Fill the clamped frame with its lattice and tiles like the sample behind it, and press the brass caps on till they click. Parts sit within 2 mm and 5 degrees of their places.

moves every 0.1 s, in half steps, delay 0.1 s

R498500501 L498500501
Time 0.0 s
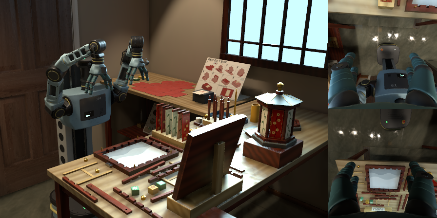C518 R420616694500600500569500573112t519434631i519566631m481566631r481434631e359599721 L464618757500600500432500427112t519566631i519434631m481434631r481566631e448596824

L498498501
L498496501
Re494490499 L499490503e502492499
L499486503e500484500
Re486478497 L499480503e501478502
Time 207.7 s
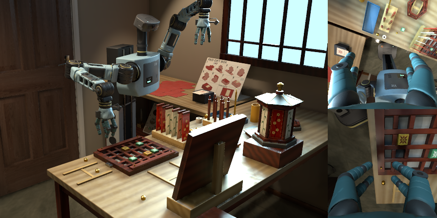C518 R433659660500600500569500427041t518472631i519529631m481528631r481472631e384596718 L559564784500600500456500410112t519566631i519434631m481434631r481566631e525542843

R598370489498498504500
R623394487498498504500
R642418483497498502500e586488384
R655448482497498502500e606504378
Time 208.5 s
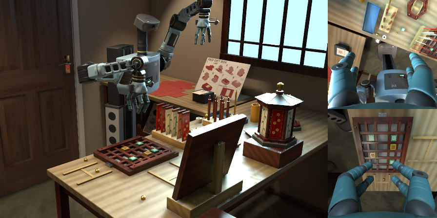C518 R474629654494600496570501428041t518472631i519529631m481528631r481472631e409595685 L560564784500600500456500410112t519566631i519434631m481434631r481566631e525542844

R533496500
R531498499497498499500
R533500500
R532500498
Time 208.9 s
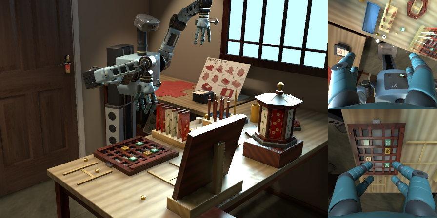C518 R481629653495600496570501428041t518472631i519529631m481528631r481472631e417599681 L559564784500600500455500410112t519566631i519434631m481434631r481566631e525542844

R532500498
R531500499
R531500499498500501500e539518486
R559498499e559500481 Le502498499
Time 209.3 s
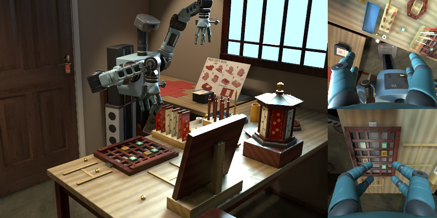C518 R487629652495600495570500429041t518472631i519529631m481528631r481472631e423603678 L560564784500600500456500410112t519566631i519434631m481434631r481566631e525542844

R604498499497500502500e602488476
R644494516495500503500e632480476
R662490540492498505500e648472485
R646494577492498505500
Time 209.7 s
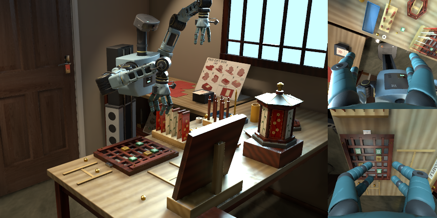C518 R502629652493600495570501429041t518472631i519529631m481528631r481472631e437603674 L559564784500600500456500410112t519566631i519434631m481434631r481566631e525542844

R622496609
R598496635494498502500e594480512
R580498651e579462518
R572502658497498502500e577444526
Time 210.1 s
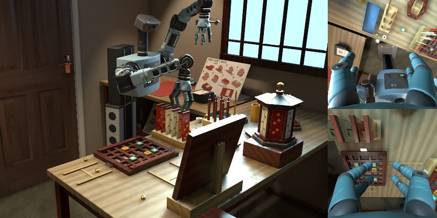C518 R525629668490599491571501429041t518472631i519529631m481528631r481472631e458600674 L560564784500600500456500410112t519566631i519434631m481434631r481566631e525542844

R566504660e578434535
R564514659498500504500e586442544
R562526658e592464550
R558550651499500503500e597488554
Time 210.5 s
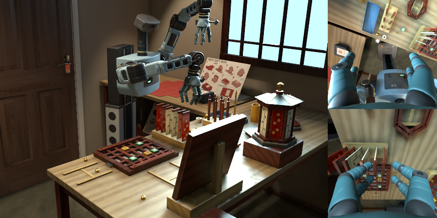C518 R537629694488599488571500430041t518472631i519529631m481528631r481472631e472589679 L560564784500600500456500410112t519566631i519434631m481434631r481566631e525542844

R554574641499498503500
R546602621499498503500
R539622599
R525632572500500500500
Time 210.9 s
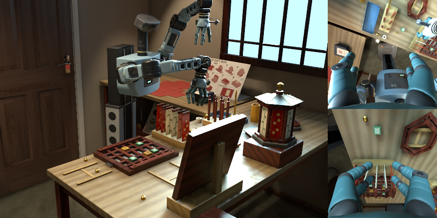C518 R547640718486598485572500430041t518472631i519529631m481528631r481472631e488589689 L560564784500600500456500410112t519566631i519434631m481434631r481566631e525542844

R515630548
R504612528
R501588516503498501500e517538511
R498560508
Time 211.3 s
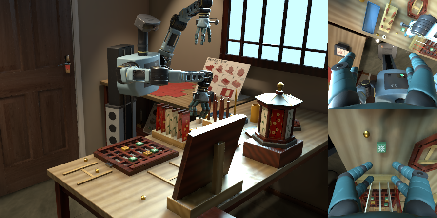C518 R551662727485598484571499430041t518472631i519529631m481528631r481472631e496599694 L560564784500600500455500410112t519566631i519434631m481434631r481566631e525542844

R498536504
R497518502
hold
hold
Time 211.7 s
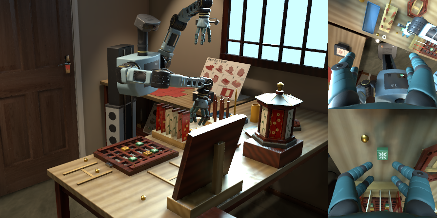C518 R551670728484598484572500431041t518472631i519529631m481528631r481472631e498602695 L560564784500600500456500410112t519566631i519434631m481434631r481566631e525542844

hold
R498510501
R498526501499502498500
R498544501
